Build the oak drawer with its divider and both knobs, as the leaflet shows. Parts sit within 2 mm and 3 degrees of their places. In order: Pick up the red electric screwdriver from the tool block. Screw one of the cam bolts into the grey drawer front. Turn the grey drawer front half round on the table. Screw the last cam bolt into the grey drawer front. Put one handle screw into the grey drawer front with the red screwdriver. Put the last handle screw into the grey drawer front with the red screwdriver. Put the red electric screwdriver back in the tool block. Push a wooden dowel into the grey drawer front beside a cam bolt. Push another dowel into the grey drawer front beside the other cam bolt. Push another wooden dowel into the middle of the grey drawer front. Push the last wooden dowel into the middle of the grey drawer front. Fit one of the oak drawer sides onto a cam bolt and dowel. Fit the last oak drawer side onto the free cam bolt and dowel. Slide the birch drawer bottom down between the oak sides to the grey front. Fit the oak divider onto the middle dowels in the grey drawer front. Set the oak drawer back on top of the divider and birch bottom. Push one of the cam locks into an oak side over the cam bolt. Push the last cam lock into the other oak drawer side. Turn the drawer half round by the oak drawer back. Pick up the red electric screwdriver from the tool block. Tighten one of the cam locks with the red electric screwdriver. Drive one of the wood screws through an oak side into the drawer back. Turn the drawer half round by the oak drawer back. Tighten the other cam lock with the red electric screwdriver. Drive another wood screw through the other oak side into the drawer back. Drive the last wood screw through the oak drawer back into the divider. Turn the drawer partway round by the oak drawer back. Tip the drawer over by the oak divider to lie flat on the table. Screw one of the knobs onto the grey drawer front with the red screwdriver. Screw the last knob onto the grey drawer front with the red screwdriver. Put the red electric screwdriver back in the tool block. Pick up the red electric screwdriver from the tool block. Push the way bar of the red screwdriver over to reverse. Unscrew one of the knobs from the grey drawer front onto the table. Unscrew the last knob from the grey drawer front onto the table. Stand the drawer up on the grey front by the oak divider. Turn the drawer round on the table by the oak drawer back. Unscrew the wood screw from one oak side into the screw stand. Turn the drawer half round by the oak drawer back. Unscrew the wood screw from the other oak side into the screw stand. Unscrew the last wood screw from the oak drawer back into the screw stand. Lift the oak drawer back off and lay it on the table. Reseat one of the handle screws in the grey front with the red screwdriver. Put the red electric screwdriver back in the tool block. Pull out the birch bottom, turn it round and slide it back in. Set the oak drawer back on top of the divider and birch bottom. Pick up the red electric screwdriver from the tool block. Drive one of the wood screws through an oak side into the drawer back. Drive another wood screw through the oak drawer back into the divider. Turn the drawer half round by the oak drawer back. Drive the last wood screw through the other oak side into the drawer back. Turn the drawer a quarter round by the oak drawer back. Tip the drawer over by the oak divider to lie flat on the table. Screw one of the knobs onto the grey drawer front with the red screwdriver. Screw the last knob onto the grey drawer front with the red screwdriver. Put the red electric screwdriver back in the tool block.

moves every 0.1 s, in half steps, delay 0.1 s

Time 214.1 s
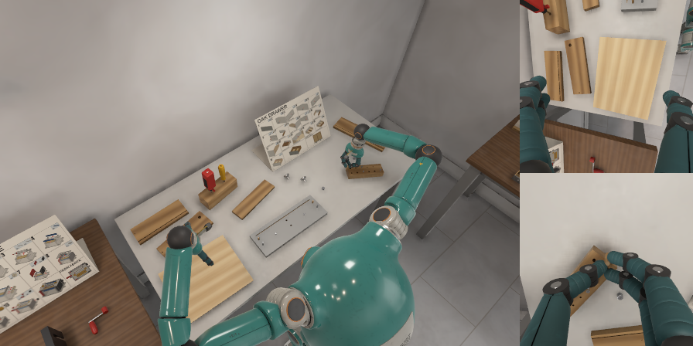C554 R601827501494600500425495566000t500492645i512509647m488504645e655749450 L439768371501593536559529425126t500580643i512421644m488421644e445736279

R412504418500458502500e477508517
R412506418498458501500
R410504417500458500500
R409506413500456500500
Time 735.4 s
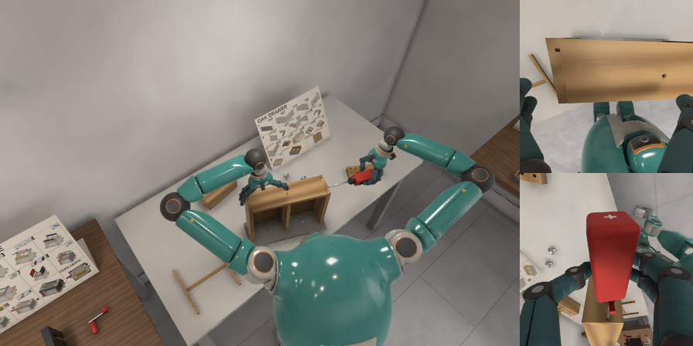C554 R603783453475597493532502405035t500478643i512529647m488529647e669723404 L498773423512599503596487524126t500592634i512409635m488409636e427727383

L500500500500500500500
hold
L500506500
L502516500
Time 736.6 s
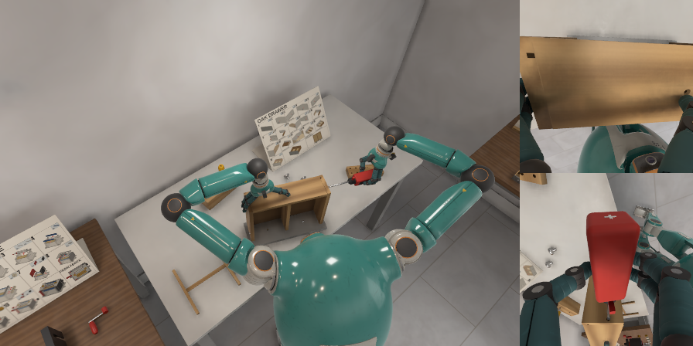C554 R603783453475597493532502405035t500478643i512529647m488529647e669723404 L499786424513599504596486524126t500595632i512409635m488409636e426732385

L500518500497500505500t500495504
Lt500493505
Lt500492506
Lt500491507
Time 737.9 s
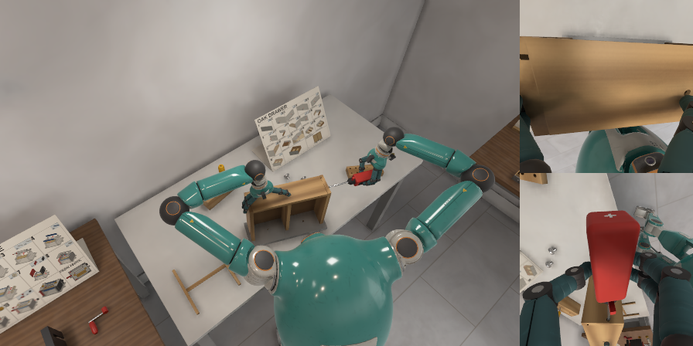C554 R602783452475597494532502405035t500478642i512529647m488529647e669722404 L500787424517598505595482524126t500594633i512408635m488408635e425733383

R479496493
R479496495 Li500502502
Lt500486509m500503502
R479498493 Lt500486509i500504503
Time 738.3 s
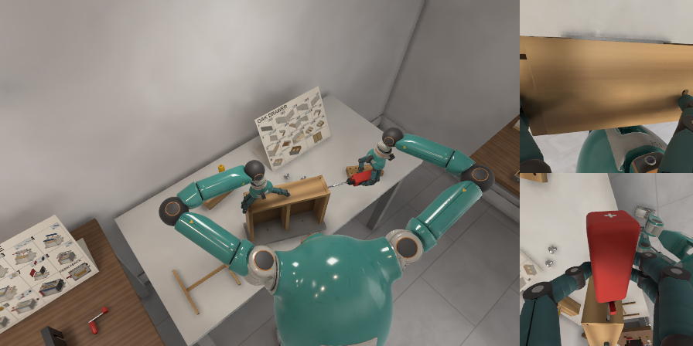C554 R601783452475597494532502405035t500478642i512529647m488529647e669722404 L500786424517598505595482524126t500593634i512407634m488407634e424733383

R479496493 Li500505503
R479496493 Lt500486508i500506504m500504503
R479496495 Li500506504m500505503
R477496495 Li500506504
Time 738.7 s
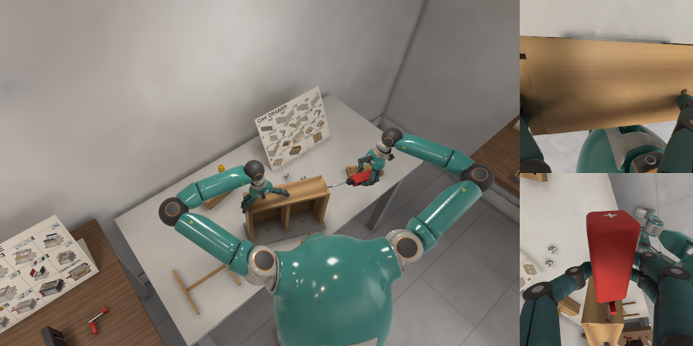C554 R601784452475597494532503405035t500478642i512529647m488529647e669722404 L499786424517598505595482524126t500592635i512407634m488407634e424733383

Li500507504m500506504
Li500508505m500506504
R479498493
R477498493 Li500508505m500507505
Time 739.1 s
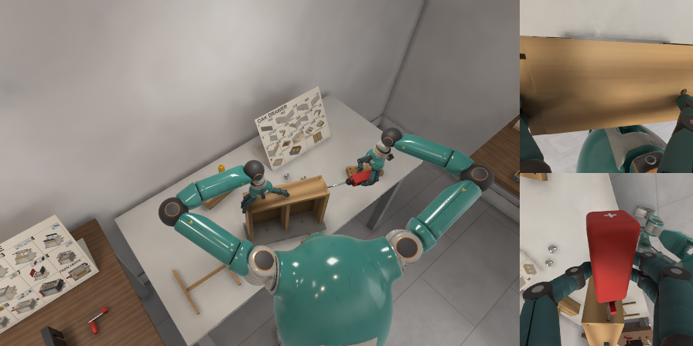C554 R600783452475597494532503405035t500478642i512529647m488529647e668722405 L499786424517598505595482524126t500592634i512407634m488407634e424733382

hold
Li500509505m500508505
R477496493
hold
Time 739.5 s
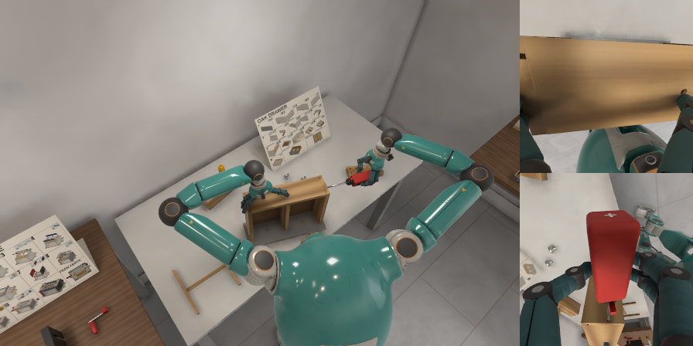C554 R600784452475597495532503405035t500478642i512529647m488529647e668722405 L499786424517598505595482524126t500592634i512408634m488407634e424733382

Li500508505m500508505
R477498495 Lm500509505
hold
Li500509506
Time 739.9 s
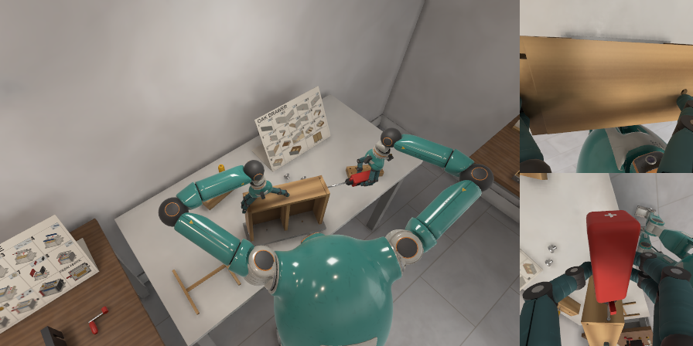C554 R600783452475597495532503405035t500478642i512529647m488529647e668722405 L499786424517598505595482524126t500592634i512409635m488408635e424733382

R477496493
hold
Lm500508505
hold
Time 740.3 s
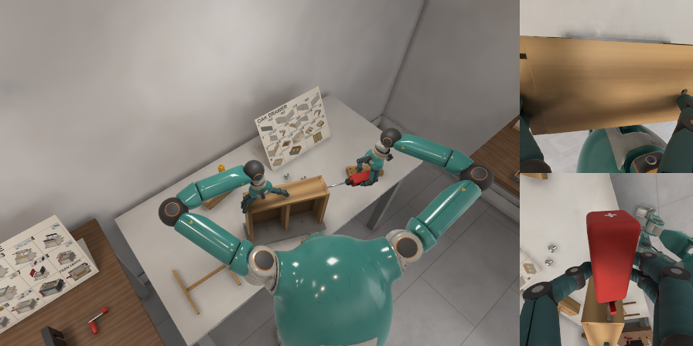C554 R600783452475597495532503405035t500478642i512529647m488529647e668722405 L499786424517598505595482524126t500592634i512408635m488409635e424733382

Lt500486508
Li500510506
hold
R477498493
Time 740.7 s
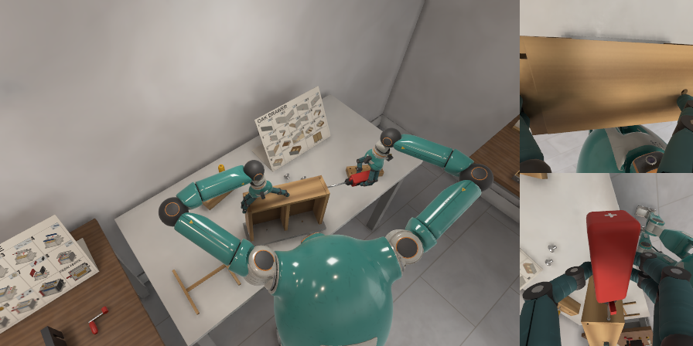C554 R599783452475597495532503405035t500478642i512529647m488529647e668722405 L499786424517598505595482524126t500592634i512408635m488409635e424733382

hold
Lt500485508m500508506
hold
R477498493 Li500511507m500509506
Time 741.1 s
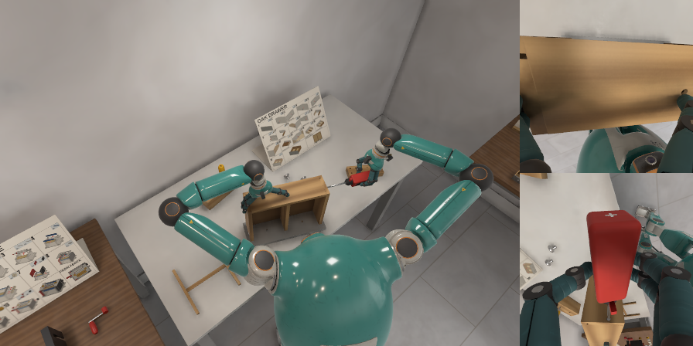C554 R599783451475597495532503405034t500478642i512530648m488530648e668722405 L499786424517598505595482524126t500592634i512408635m488408635e424733382

hold
hold
R486498497 Lm500511506
R500498500
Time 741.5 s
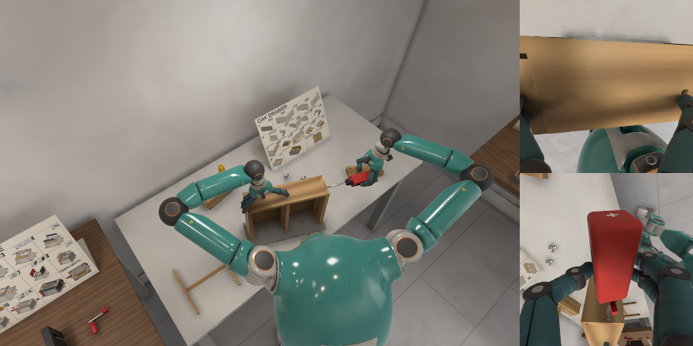C554 R599783451475597495532504405034t500479642i512530648m488530648e668722405 L499786424517598505596483524126t500592634i512408635m488408635e424732383

R521498505
R540498512 Lt500484509i500511506
R544500512 Lt500483510
R533500510 Li500509505m500507504
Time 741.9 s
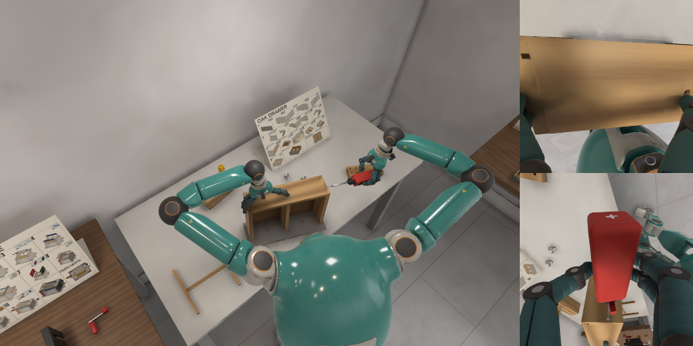C554 R602783452475597494532502405035t500478642i512530648m488530648e670723403 L499786424516599505596483524126t500594633i512410636m488411637e425732384

R518500504 Lt500482510i500508504m500506503
Lt500481511i500507504
Lt500480511m500504502
Li500505503
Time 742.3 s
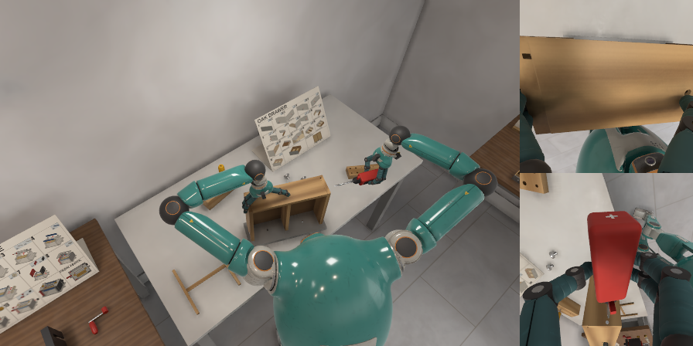C554 R608783453475596493532502405035t500478642i512530648m488530648e672724402 L499786424516599505596484524126t500594633i512412637m488413637e425732384

Lt500479512m500503502
R500498502 Li500504503m500502502
R499498504 Lt500478512
Li500504503m500502502
R499498504 Lt500478512i500505503m500502502
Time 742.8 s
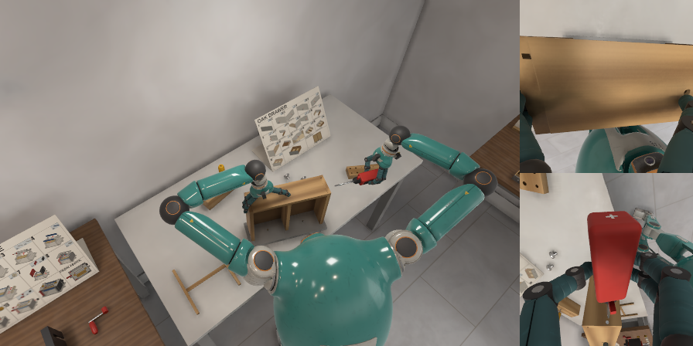C554 R608783453475597493532502405035t500478642i512530648m488530648e672724402 L500786424516599505596483524126t500594633i512410637m488411636e425732384

Li500505502
Lt500477511m500503501
Lt500477511i500504502
Li500503502
R492498500 Li500503502
R484498496 Lt500477512i500503502m500502502
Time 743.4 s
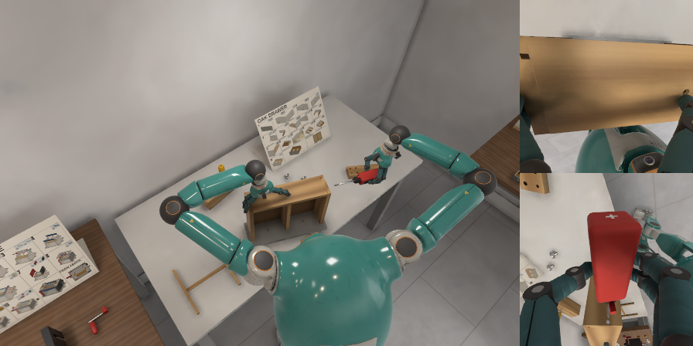C554 R608783454475597493532502405035t500478642i512530648m488530648e671724402 L500786424517598505595483524126t500593634i512410636m488410636e425732384

R479498495 Li500503502
R479498495 Lt500476512
R486498499
R494498501 Li500503502m500503502
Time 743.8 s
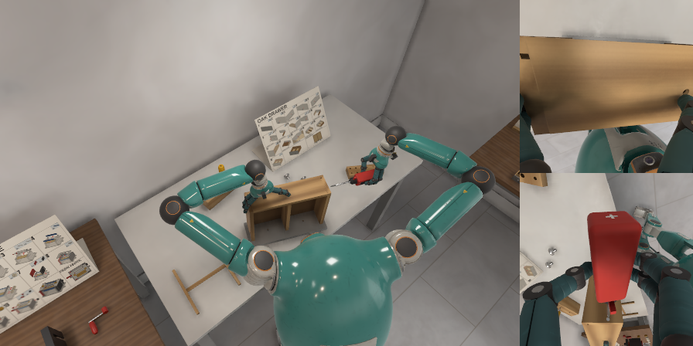C554 R604783452475597493532502405035t500478642i512530648m488530648e670724403 L500786424517598505595483524126t500593634i512410636m488409636e425732384

Li500502502
hold
Lt500475512
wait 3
R498498500 Lt500475512i500504503
R496500499
R494500501 Li500505503
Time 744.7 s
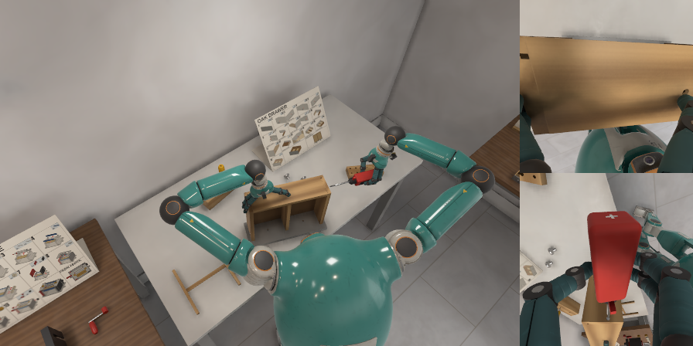C554 R603783452475597493532502405035t500478642i512530648m488530648e670724404 L500786424517598505595483524126t500593634i512408635m488409635e425732384

R494500501 Lt500474512m500504502
R494500501
R494502501
R494502499
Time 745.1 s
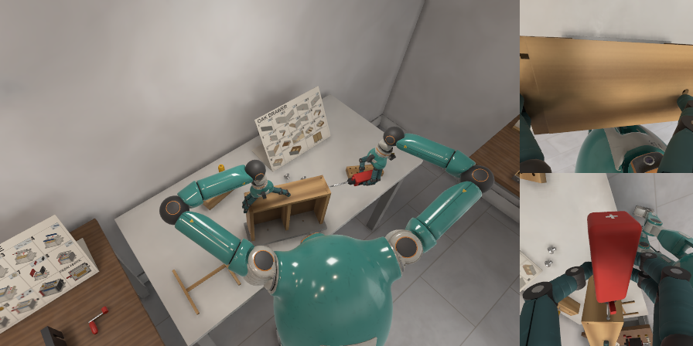C554 R602783452475597493532502405035t500478642i512530648m488530648e669723404 L500786424517598505595482524126t500592634i512409635m488409636e425732384

R494500499
R494500501 Li500505502
R492500500
R500498502 L500500502500500500500
